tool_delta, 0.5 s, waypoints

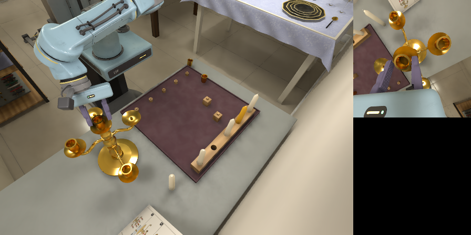R -224 436 293, 21 86 -47, -91 0 -42, 40. Camera 684, 2 82 58, 100 -2 0

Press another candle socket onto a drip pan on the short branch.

R489482447502500496506
